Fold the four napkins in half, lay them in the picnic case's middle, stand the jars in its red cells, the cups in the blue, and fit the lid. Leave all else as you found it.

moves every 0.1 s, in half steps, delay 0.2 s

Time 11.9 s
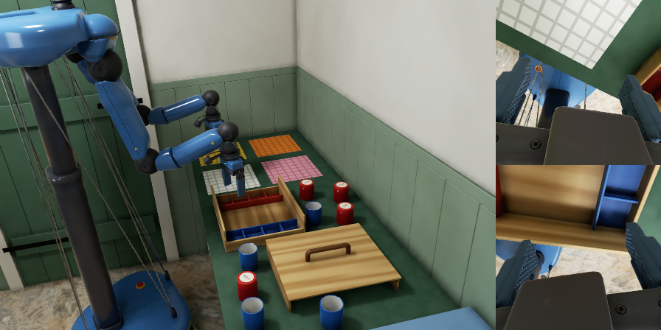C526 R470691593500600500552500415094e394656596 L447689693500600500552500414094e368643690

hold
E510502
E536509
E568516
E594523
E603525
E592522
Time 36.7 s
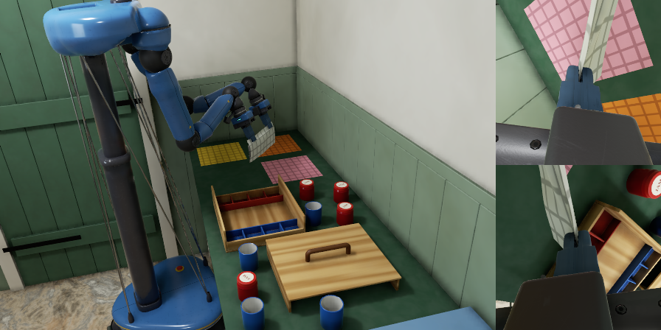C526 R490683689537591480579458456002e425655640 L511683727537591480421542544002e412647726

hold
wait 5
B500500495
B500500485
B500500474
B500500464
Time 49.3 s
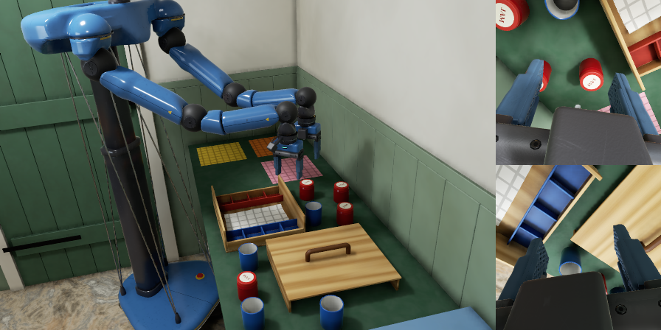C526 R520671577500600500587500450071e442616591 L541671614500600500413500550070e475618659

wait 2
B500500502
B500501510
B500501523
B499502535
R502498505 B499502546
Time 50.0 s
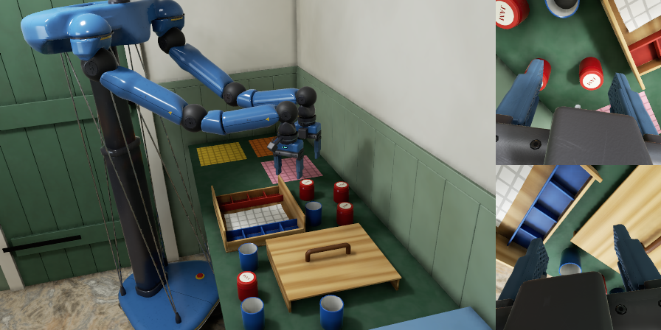C526 R521671578500600500587500451071e442616592 L542671616500600500413500549070e475618660

B499503555
B499503563
B498504568
B498504573
B499503576
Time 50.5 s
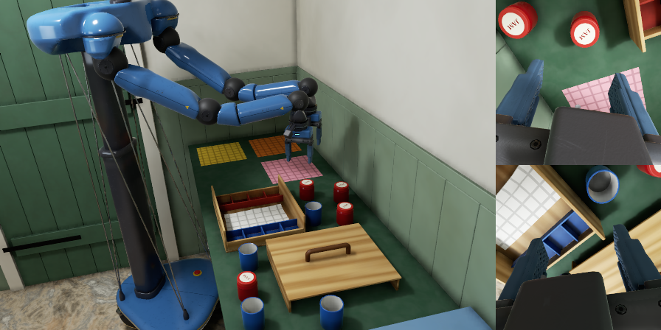C526 R536671614500600500596500471071e457616612 L548671655500600500404500529070e473618687

B499503576
B498503574
B498504571
B499503565
B499503558
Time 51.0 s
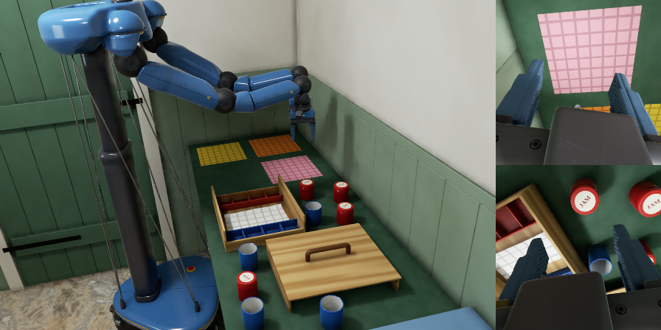C526 R542671660500600500600500496071e466616635 L544671702500600500400500504070e464618711

B499502549
B499502539
B500501528
B500501516
hold
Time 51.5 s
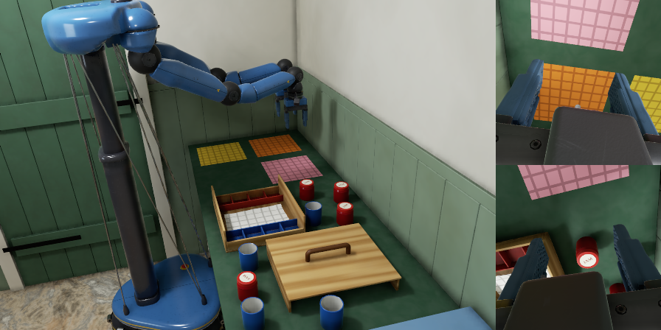C526 R538671699500600500598500518071e470616659 L530671741500600500402500482070e450618733

L501500498
hold
hold
hold
hold
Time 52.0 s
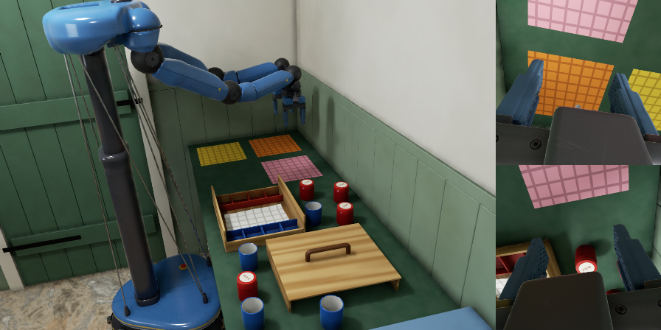C526 R538671702500600500598500520071e470616660 L529671743500600500402500480070e450618733

hold
R500508500e500508500 L500508500e500508500
R501518498e500520500 L501518498e500520500
R501528498e500530500 L499528498e500530500
R500538500e500536500 L500536500e500536500
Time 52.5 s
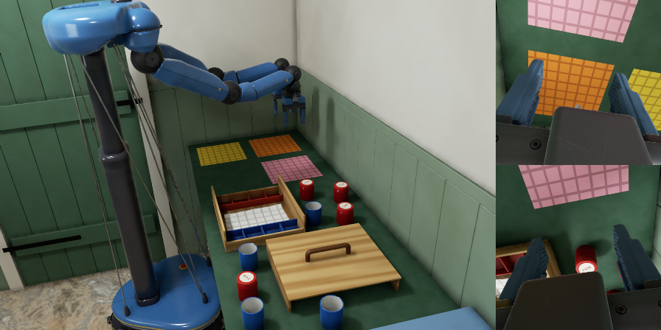C526 R538672702500600500598500520071e470618660 L529673743500600500402500480070e450620733

R499546502e500540500 L500548500e500540500
R499550502e500542500 L499552502e500542500
R498544499e500542500 L500544500e500542500
R498540499e500542500 L500538500e500542500
R498542499e500542500 L498540499e500542500
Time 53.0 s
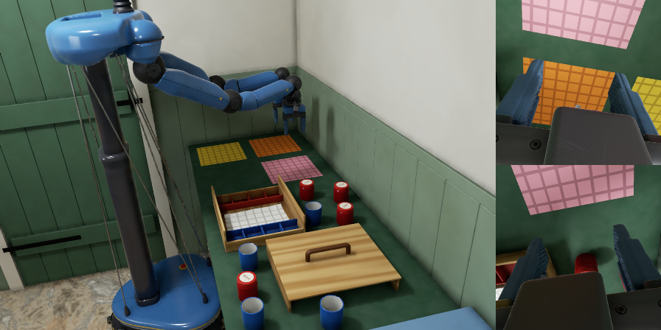C526 R538683702500600500598500520071e470626660 L529683743500600500402500480070e450628733

R500540500e500540500 L498540499e500542500
R500540500e500540500 L500540500e500540500
R500536500e500540500 L500538500e500540500
R498540499e500542500 L500538500e500540500
R500542500e500542500 L500540500e500540500
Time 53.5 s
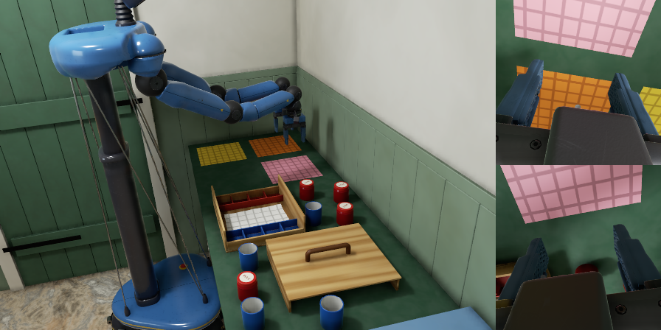C526 R538696702500600500598500520071e470640660 L529696743500600500402500480070e450642733

R500542500e500542500 L500542500e500542500
R500538500e500542500 L498540499e500542500
R498538499e500542500 L498538499e500542500
R498538499e500540500 L500538500e500540500
R500538500e500540500 L500538500e500540500
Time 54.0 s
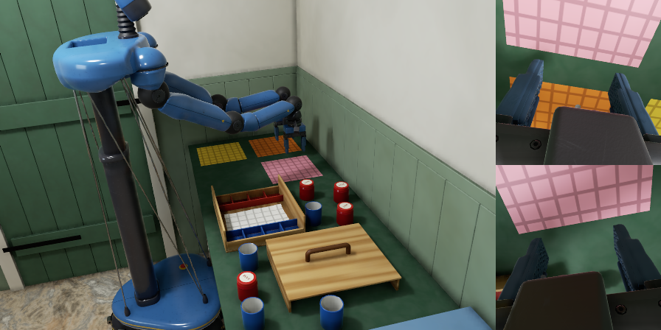C526 R538707702500600500598500520071e469651660 L529707743500600500402500480070e450654733

R500540500e500540500 L500540500e500540500
R501540498e500540500 L500538500e500540500
R500538500e500540500 L500538500e500540500
R500532500e500542500 L500532500e500542500
R498522499e500536500 L498524499e500536500
